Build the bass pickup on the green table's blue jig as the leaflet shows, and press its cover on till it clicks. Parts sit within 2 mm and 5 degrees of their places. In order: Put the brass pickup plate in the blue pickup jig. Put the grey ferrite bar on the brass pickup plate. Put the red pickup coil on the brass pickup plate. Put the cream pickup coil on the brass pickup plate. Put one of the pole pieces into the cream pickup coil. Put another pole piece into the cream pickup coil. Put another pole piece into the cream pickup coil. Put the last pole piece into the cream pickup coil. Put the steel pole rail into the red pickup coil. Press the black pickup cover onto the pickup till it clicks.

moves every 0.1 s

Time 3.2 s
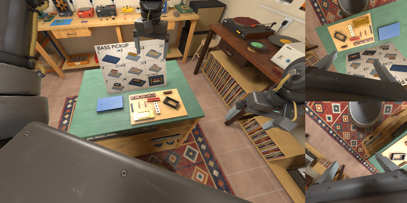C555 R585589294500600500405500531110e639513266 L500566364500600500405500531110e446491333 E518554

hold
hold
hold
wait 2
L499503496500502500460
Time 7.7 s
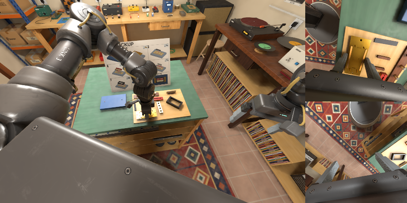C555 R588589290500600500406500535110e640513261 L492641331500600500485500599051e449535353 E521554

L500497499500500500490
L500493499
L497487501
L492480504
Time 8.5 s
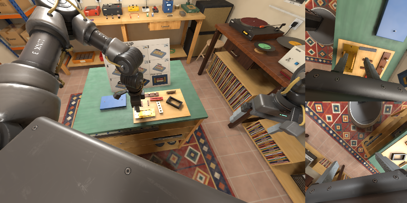C555 R588589290500600500406500535110e640513261 L478630337500600500485500599042e432527351 E521554

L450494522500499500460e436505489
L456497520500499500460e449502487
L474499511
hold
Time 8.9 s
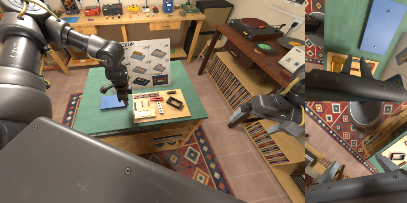C555 R588589290500600500406500535110e640513261 L464629343501600500484500599016e412528347 E521554

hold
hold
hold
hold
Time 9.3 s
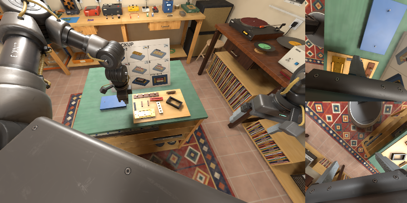C555 R588589290500600500406500535110e640513261 L464629343500600500484500599000e411528347 E521554

L502496499500500500540
L507492497500500500540
L516490493500500500540
L525491489500500500540
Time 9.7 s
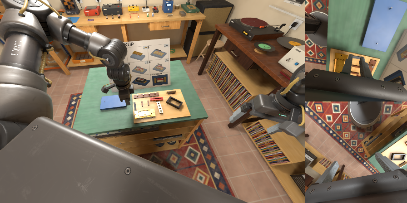C555 R588589290500600500406500535110e640513261 L467627342500600500484500599022e415527347 E521554

L535495484500500500540
L542500481500501500530
L542507481e553501508
L536512484e546506506
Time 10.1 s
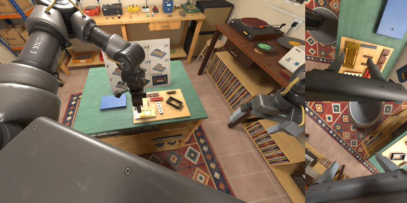C555 R588589290500600500406500535110e640513261 L483626335500600500485500599066e433526351 E521554

L524516488
L514517493
L506515497
L502510500
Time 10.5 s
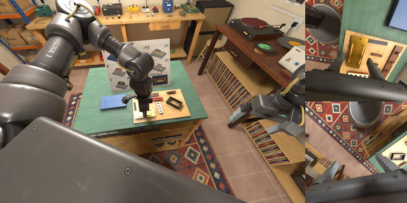C555 R588589290500600500406500535110e640513261 L490634332500600500485500599066e443531353 E521554

L500505500
hold
hold
hold
L500504501
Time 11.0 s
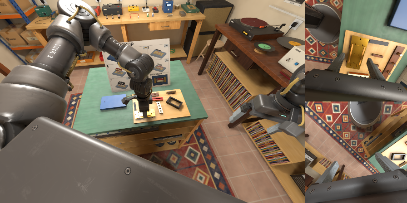C555 R588589290500600500406500535110e640513261 L490634332500600500485500599066e443532353 E521554

L500509501
L500514500
L500516500
L500513500
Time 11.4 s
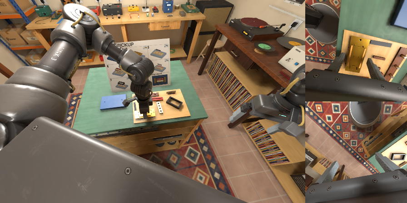C555 R588589290500600500406500535110e640513261 L490639332500600500485500599066e443537353 E521554

L500508500
hold
hold
hold
L500500499500500500460
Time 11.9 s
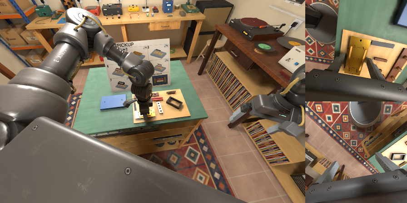C555 R588589290500600500406500535110e640513261 L490641332500600500485500599066e444538354 E521554

L500500500500500500460
L500500500500500500460
L500500500500500500460
L500500500500500500490
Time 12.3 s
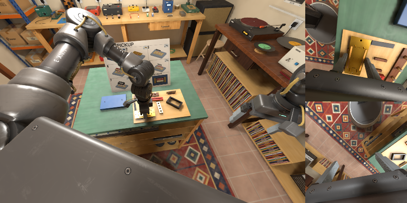C555 R588589290500600500406500535110e640513261 L490641332500600500485500599051e444538354 E521554

L500500500500500500490
L500498500500500500490
L500494500
L497487501
L493480502
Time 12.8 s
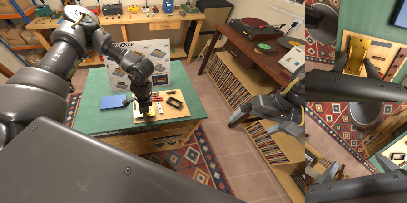C555 R588589290500600500406500535110e640513261 L489638332500600500485500599051e443537353 E521554

L483477507e479478496
L469479513
L459484518
L453489520
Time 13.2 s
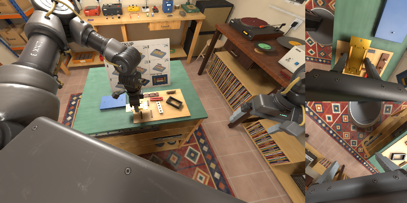C555 R588589290500600500406500535110e640513261 L477630338500600500485500599051e429529351 E521554

L452493521
L452496521e444507484
L452499521500499501500e446511482
L452501521e450509480
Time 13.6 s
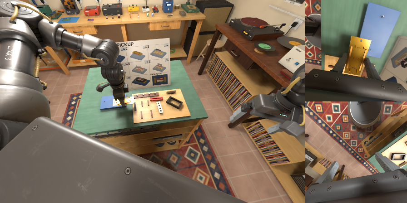C555 R588589290500600500406500535110e640513261 L459629346500600500484500599051e405531345 E521554

L455503520e459506481
L459505518e465506482
L467509514e475507486
L477512510e484511491
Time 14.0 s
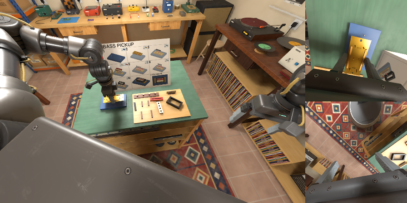C555 R588589290500600500406500535110e640513261 L441632353500600500484500599051e391534338 E521554

L487512506e490513495
L494510502e495513498
L499506501
hold
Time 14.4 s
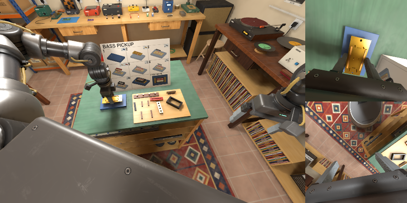C555 R588589290500600500406500535110e640513261 L439636354500600500484500599051e388539336 E521554

hold
hold
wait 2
L500503500
L500507500
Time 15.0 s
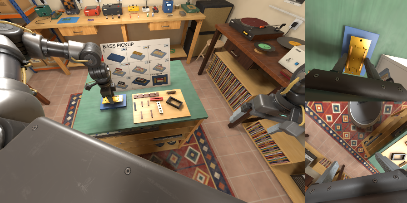C555 R588589290500600500406500535110e640513261 L439636355500600500484500599051e389539337 E521554

L500507500
L500504500
L500503500
L500502500
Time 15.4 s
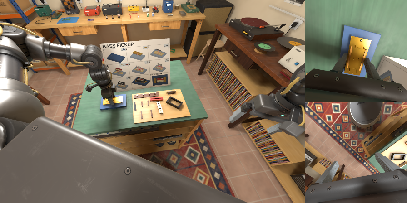C555 R588589290500600500406500535110e640513261 L439639354500600500484500599051e389540337 E521554

hold
hold
hold
L500502499
L500504499
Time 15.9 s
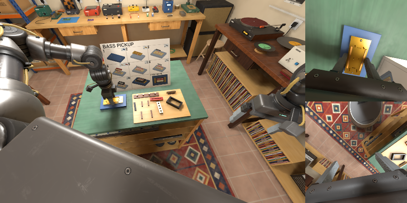C555 R588589290500600500406500535110e640513261 L439640355500600500484500599051e389541337 E521554

L500504500
L500503500
hold
L500501499500500500500
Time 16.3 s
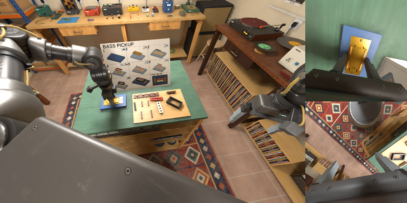C555 R588589290500600500406500535110e640513261 L439641355500600500484500599051e389541337 E521554

hold
hold
L500501500500500500510
L500501500500500500509
hold
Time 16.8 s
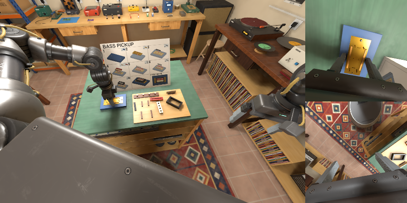C555 R588589290500600500406500535110e640513261 L439641355500600500484500599059e389542337 E521554

hold
L500499499
L500494499
L500488500
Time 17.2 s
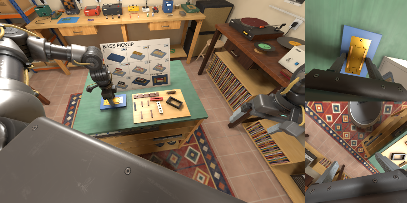C555 R588589290500600500406500535110e640513261 L439639354500600500484500599060e389541337 E521554

L500484500
L500487500
hold
L500498500
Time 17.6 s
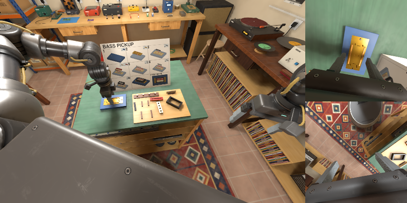C555 R588589290500600500406500535110e640513261 L439635355500600500484500599060e388539336 E521554

hold
hold
L501497500500504500466
L504494499500508500500
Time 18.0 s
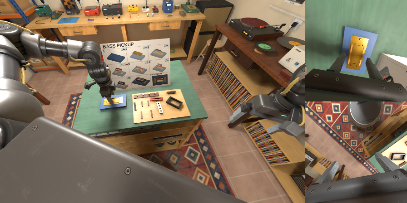C555 R588589290500600500406500535110e640513261 L439635355500600500486500599060e388539336 E521554

L509492498500514500500
L514492497500519500500
L521493497500526500500e517491510
L526494496500531500500
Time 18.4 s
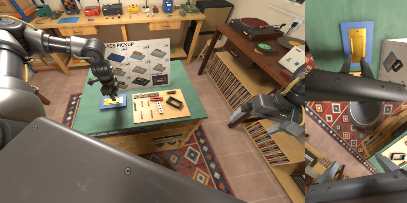C555 R588589290500600500406500535110e640513261 L446631353500600500518500598026e392536339 E521554

L529496495500534500500
L530497495500534500500
L530499495500535500500
L529501495500535500500e529495513
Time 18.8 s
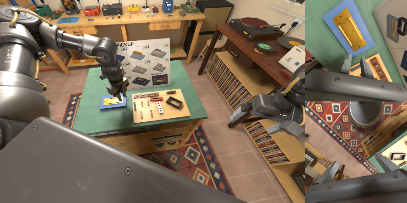C555 R588589290500600500406500535110e640513261 L457630352500600500558500581026e403534344 E521554

L529502495500534500500
L529503495500534500500
L527506495500532500500
L523507496500528499500
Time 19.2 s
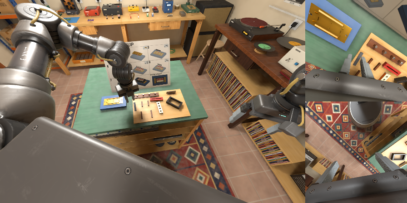C555 R588590290500600500406500535110e640513261 L469633349500600500591501541026e415534349 E521554

L516509497500523499500
L510509498500517500500
L505509499500510500500
L502508500
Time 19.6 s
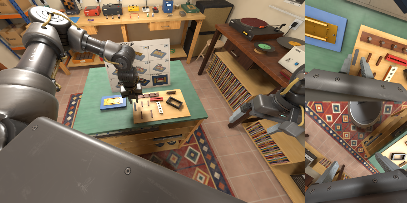C555 R588589290500600500406500535110e640513261 L473636349500600500598500521026e421536351 E521554

hold
hold
hold
L500503500
L500508499
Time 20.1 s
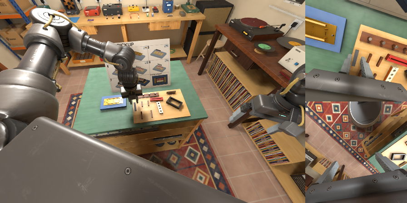C555 R588589290500600500406500535110e640513261 L473637349500600500598500521026e421538351 E521554

L500512499e505506501
L500513500
L499510501
L500506500
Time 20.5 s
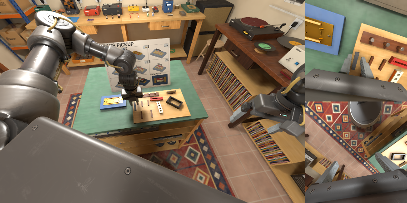C555 R588589290500600500406500535110e640513261 L473641349500600500598500521026e422540351 E521554

hold
hold
hold
L500500500500500500474
hold
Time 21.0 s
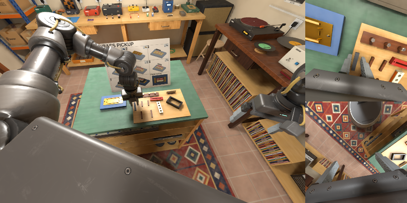C555 R588589290500600500406500535110e640513261 L473642349500600500598500521026e422540351 E521554

hold
hold
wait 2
L499498500
L499494500
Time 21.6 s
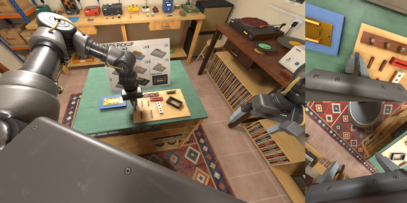C555 R588589290500600500406500535110e640513261 L473642349500600500598500521011e422540351 E521554

L499487500500498500500
L499481500500494500500
L495478501500486500500
L486478501500477500500
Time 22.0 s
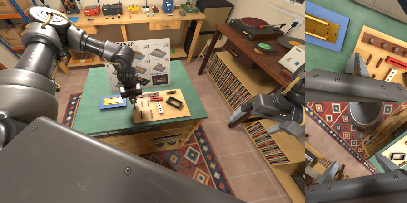C555 R588589290500600500406500535110e640513261 L473637349500600500596500527011e419536350 E521554

L478481503500471500500
L472486504500468500500e471490489
L469490504500467500500
L469493504500468501500
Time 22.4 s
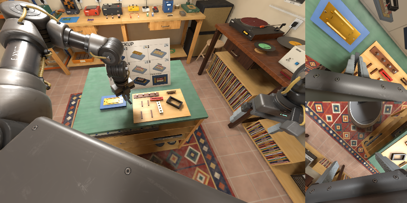C555 R588589290500600500406500535110e640513261 L462629350501600500574499568011e408532346 E521554

L468496504500467501500
L468498505500467500500
L467500505500467500500
L468502505500468500500e473503485
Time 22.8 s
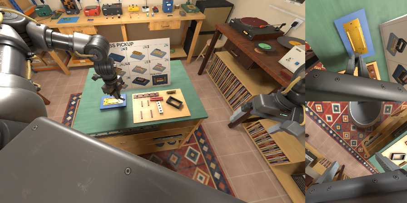C555 R588589290500600500406500535110e640513261 L449628352500600500535500594011e395534340 E521554

L470504504500469500500e475503485
L473506504500472500500
L479509503500477500500
L487511502500482500500
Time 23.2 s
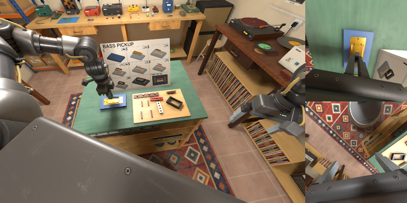C555 R588589290500600500406500535110e640513261 L438631354500600500495500600011e386536334 E521554

L493512500500488501500
L497509500
L500506500500499500500
hold
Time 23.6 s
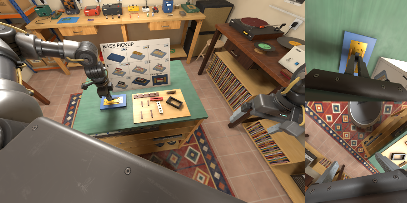C555 R588589290500600500406500535110e640513261 L436634354500600500484500599011e385539334 E521554

hold
hold
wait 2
L500502500
L500505500
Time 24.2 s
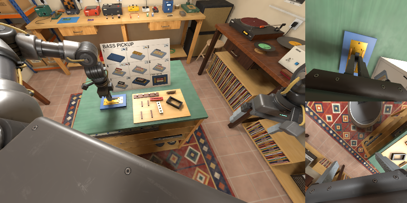C555 R588589290500600500406500535110e640513261 L436635354500600500485500599011e385539334 E521554

L500507500
L500508500
L500507500
L500505500
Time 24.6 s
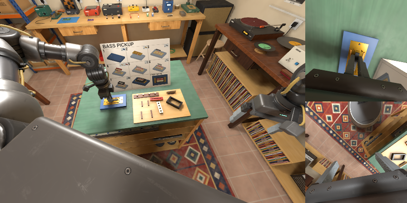C555 R588589290500600500406500535110e640513261 L436638354500600500485500599011e386540335 E521554

L500504500
L500503499
hold
hold
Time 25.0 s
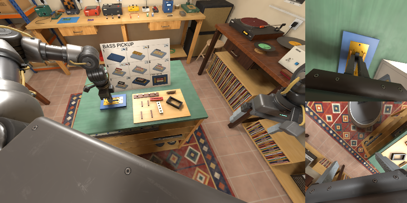C555 R588589290500600500406500535110e640513261 L436639354500600500485500599011e386541335 E521554

hold
L500500500500500500510
hold
L499500500
L498500499500500500497
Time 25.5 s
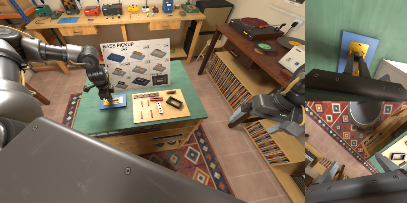C555 R588589290500600500406500535110e640513261 L436639354500600500485500599015e386541335 E521554

L496499499
L494498499
L495497499
L497495499
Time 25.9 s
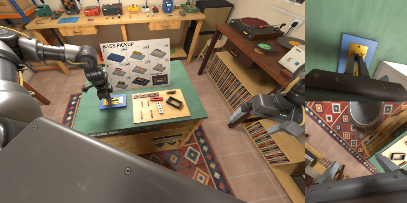C555 R588589290500600500406500535110e640513261 L434639354500600500485500599012e384541334 E521554

L498492500
L499488500
L500489500
hold
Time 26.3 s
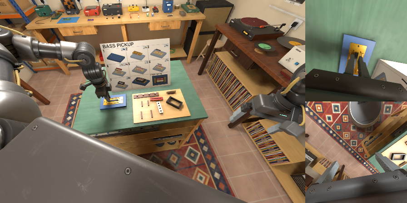C555 R588589290500600500406500535110e640513261 L433635354500600500485500599012e383539332 E521554

hold
hold
L504497500500500500524
L510493500
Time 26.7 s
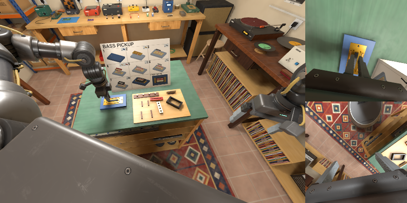C555 R588589290500600500406500535110e640513261 L434634354500600500485500599012e383539333 E521554

L521491501e517489512
L531491503500501500500e527489518
L543493504e536491523
L551495504499501500500e546494526
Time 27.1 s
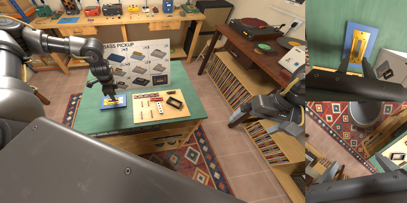C555 R588589290500600500406500535110e640513261 L446631355500600500485500599036e393536339 E521554

L556496504
L557497503500501500500
L556499503500502500500
L556500503
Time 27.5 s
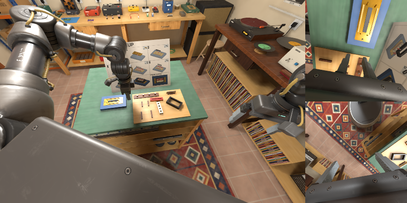C555 R588590290500600500406500535110e640514261 L469630356500600500487500599036e415535349 E521554

L556502504e555499512
L555503504501501499500
L550504504501502499500
L544505503
